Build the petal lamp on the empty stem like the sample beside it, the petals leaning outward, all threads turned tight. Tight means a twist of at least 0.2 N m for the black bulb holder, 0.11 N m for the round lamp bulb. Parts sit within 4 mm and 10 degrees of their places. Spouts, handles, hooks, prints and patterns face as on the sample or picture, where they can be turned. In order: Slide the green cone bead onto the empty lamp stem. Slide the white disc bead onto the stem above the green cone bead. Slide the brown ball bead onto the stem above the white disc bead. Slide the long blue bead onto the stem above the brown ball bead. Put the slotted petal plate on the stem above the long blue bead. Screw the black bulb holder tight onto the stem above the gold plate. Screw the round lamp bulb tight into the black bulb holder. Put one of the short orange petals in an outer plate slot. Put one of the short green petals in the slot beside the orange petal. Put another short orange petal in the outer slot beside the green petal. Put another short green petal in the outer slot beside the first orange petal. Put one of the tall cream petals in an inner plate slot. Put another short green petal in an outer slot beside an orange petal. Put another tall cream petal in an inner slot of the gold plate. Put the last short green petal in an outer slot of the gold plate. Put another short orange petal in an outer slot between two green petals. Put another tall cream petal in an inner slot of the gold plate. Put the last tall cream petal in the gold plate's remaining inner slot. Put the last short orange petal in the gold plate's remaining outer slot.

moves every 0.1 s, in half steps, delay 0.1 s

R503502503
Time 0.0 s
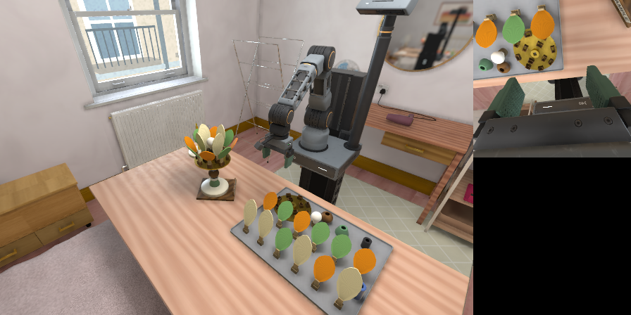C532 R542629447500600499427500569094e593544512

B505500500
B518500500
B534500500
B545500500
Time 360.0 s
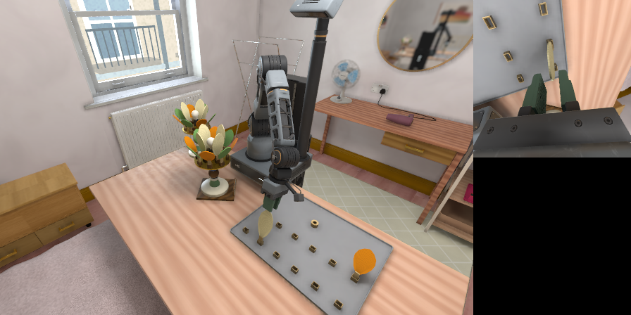C532 R531650402479596480431471434022e535547476

R495526496497500501500
R492538493
R491544490
R491544490
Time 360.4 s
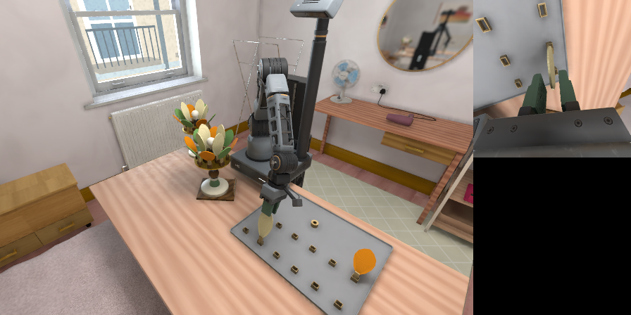C532 R530658400478595479431470434022e535550470

R490540492500500500494
R493530495
R495520496
R499510497
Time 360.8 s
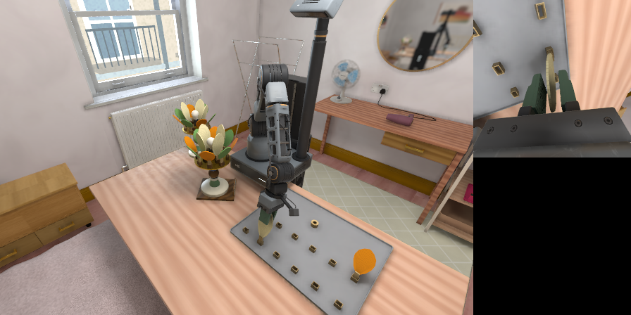C532 R528665399478595479431470434021e535553465

hold
R500500500500500500494
hold
R500500500500500500497
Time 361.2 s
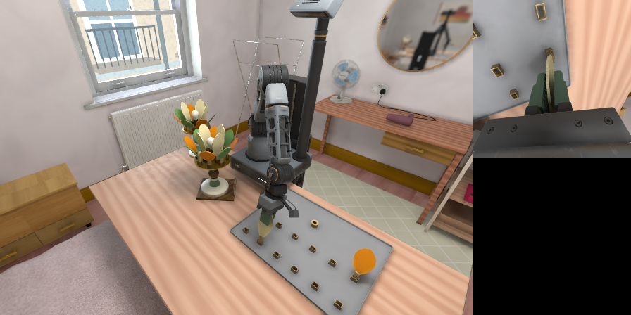C532 R528665399478595479431470434010e535553465

hold
R500500500500500500497
hold
hold
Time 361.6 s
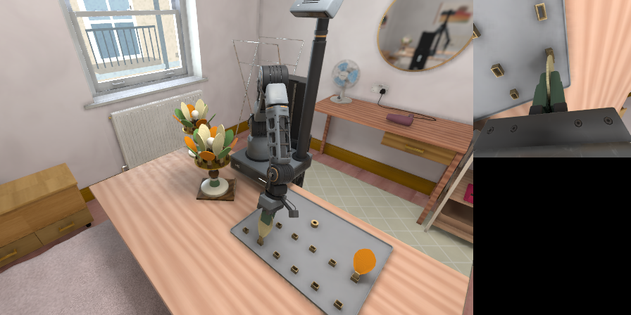C532 R528665399478595479431470434002e535553465

R500492500
R499482502
R499468502498500499504
R501460503
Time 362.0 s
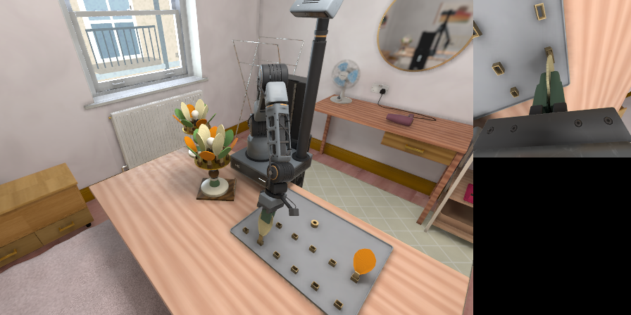C532 R528661399479595478431470434002e535551467

R498456506500502500500
R489454511502508501500
R475446527502518501500
R461436541502526501500
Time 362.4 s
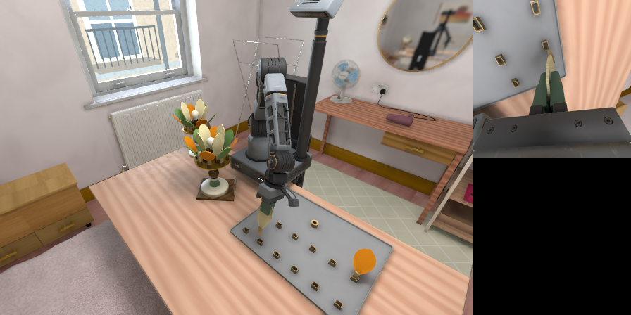C532 R526651402477595480427470439002e534547476

R451428550502532501500
R449424551502534501500
R448422553504536501500
R447420555504536501500
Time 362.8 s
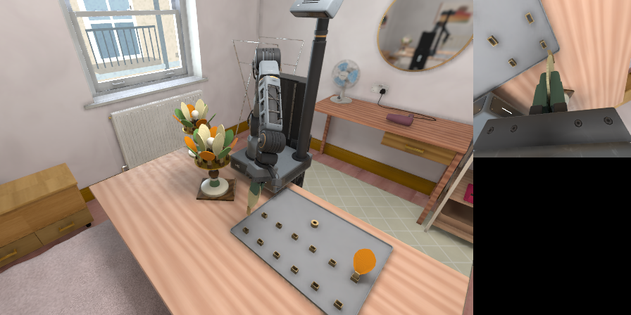C532 R515634413473596488414470458002e531541491

R447420555504536501500
R447420555504536501500
R448420553502536501500
R448420553502536501500
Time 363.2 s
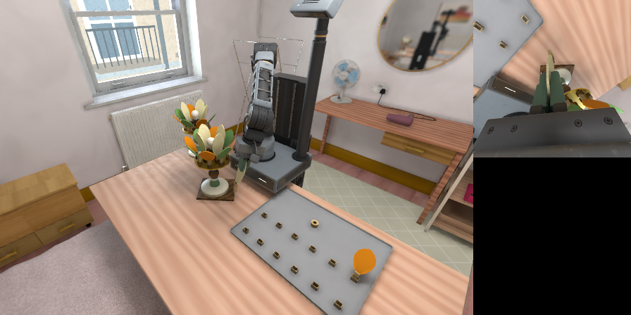C532 R504617425471596497406471482002e531539506

R445420554504536501500
R445422554504538501500
R447424557504538501500
R448424559504538501500
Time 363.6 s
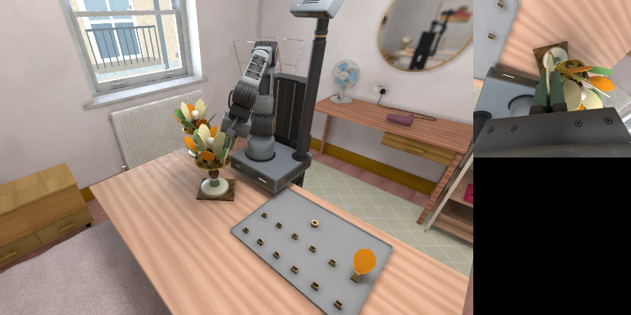C532 R492600438472596506405471508002e534539514

R449428562502538501500
R448432564502538501500
R447438568504538501500
R447442568504538501500
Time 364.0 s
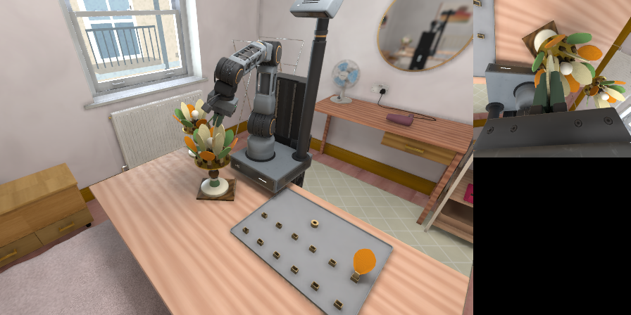C532 R481585452475596515410471534002e537540517

R448448570502538501500
R450454575502540501500
R452462578501540503500
R453470581499538502500
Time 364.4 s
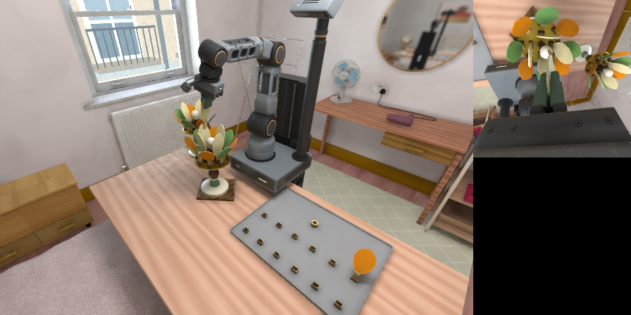C532 R471575468480596522424471558002e539540517

R453480585500538500500
R454488588500538500500
R456498590500538500500
R459506593500538500500
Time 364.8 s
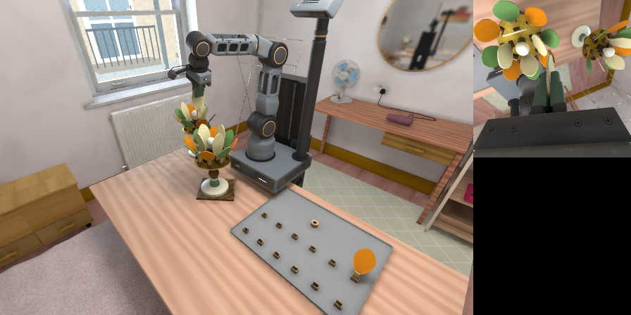C532 R461572487488596525443472578002e541540514

R460518596499538502500
R462528597497536501500
R466536596498534499500
R468542597498534499500
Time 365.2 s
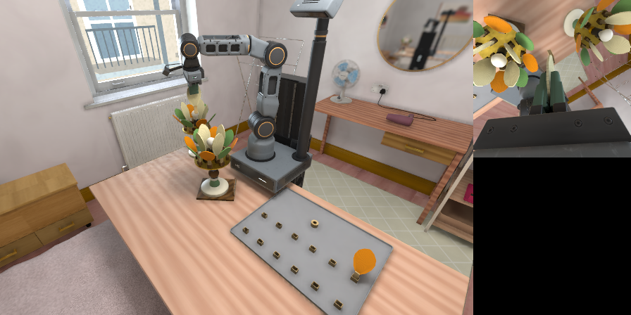C532 R453577508495597525466474591002e539539511

R469546595497532501500
R469546595497532501500
R469548595497534501500
R468550592497534501500
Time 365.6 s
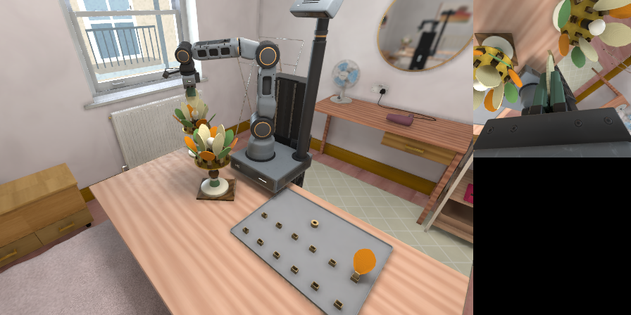C532 R447587528501597523490477597002e531539509

R468552591499534502500
R469554589499534502500
R473556577497532501500
R475558566499528504500
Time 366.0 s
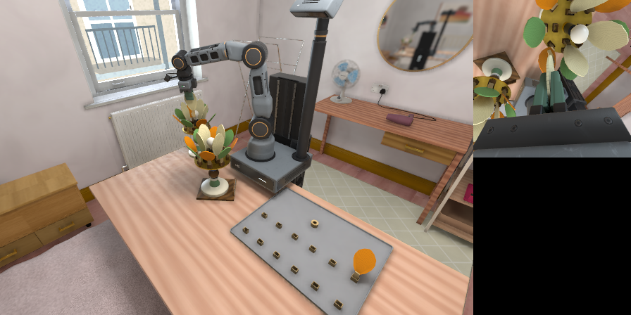C532 R441599547506598520514479597002e519540513

R480560548500526504500
R483560534499524504500
R489552519499516502500
R494540511
